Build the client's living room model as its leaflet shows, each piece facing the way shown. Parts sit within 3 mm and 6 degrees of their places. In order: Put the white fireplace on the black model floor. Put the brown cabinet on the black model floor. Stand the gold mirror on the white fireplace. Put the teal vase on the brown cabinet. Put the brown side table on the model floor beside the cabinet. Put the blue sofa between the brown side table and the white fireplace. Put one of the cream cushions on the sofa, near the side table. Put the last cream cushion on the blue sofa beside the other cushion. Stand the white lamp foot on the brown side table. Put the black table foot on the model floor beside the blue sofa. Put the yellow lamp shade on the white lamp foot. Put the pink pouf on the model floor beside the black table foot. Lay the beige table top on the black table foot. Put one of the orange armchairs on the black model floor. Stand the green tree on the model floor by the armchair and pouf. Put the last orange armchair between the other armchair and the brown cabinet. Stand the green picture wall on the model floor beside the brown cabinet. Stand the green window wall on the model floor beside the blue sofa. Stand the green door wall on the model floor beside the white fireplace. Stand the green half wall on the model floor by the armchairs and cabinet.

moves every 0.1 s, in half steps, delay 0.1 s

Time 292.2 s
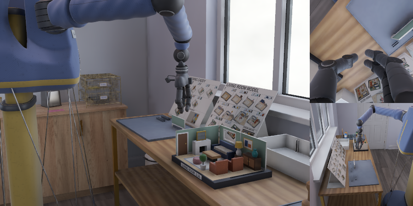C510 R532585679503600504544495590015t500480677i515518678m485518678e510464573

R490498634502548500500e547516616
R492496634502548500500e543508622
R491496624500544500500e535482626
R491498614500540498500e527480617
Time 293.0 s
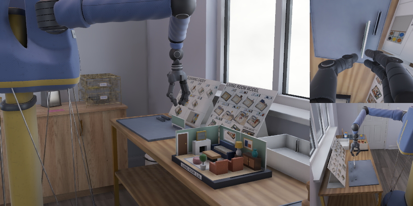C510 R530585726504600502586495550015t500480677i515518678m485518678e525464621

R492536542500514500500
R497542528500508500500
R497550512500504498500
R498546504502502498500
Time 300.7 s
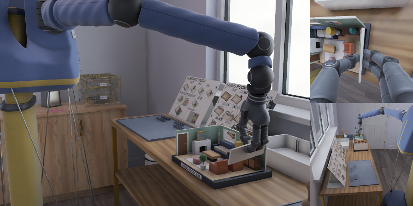C510 R580594541498594534542532415000t500487676i515510678m485510678e478476533

R505544512
R502524508
hold
hold
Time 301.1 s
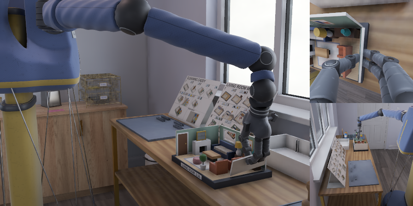C510 R582603543498594534541532415000t500487676i515510678m485510678e481481536

hold
hold
hold
R498500508496500498500
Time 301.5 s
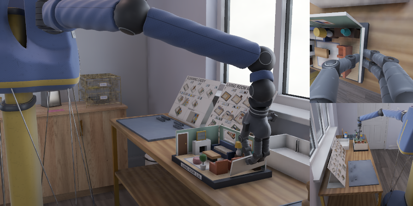C510 R582603543498594534541532415000t500487676i515510678m485510678e481481536

R499504514494500496500
R497502512496500498500
R498500504
hold
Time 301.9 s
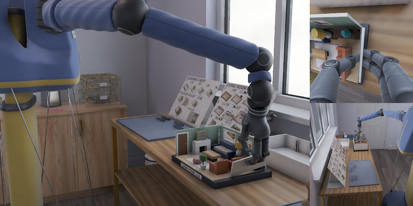C510 R582604544499595532541529414000t500487676i515510678m485510678e480481535

R498498500
R498498498
R498498496
R500498494
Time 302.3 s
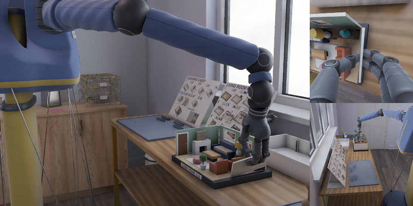C510 R583605544499595532541529414000t500487676i515510678m485510678e480481535

R500498494498500498500
R498498502492500498500
R494496510486500495500
R489494518480500493500e485488485
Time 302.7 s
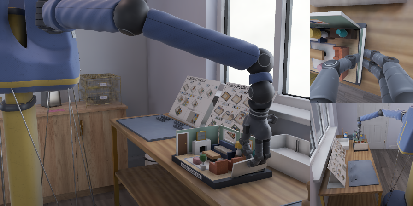C510 R583606542500595530541527413000t500487676i515510678m485510678e480481535

R487492519476500491500e479484483
R489494524474502491500e489492487
R491498524474502493500e490510496
R493502522478502495500e500534500
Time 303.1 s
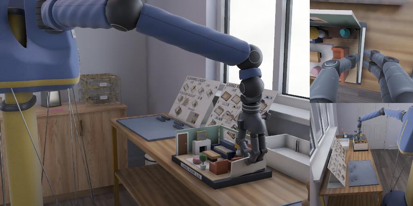C510 R582605546506599514542510410000t500488676i515510678m485510678e475477530

R493502516482502497500e498544502
Re504534504
hold
hold
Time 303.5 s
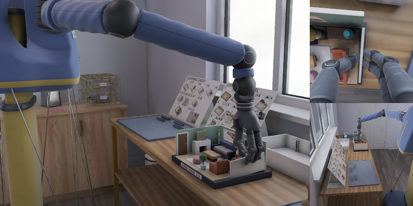C510 R581606548508600501541497409000t500487676i515510678m485510678e473483529

hold
hold
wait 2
R496494500
hold
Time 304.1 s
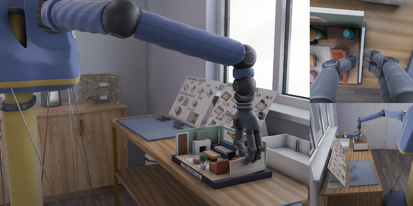C510 R581606548508600501541498409000t500487676i515510678m485510678e473483529

hold
hold
R492496502498500500500e498514502
R488498501496500498500e496520498
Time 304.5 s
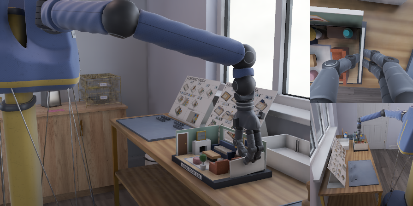C510 R581606548508600501541498409000t500487676i515510678m485510678e472483529

R490500502496500500500e504518504
R496500504496500504500
R500502506494500506500
R502504506494500506500
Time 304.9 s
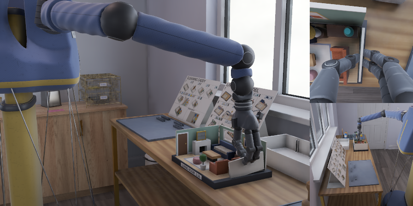C510 R580606548508600498541495409000t500487676i515510678m485510678e472486529

R502506504496500506500
R504506504498500506500
R502504504
R500502504498500502500
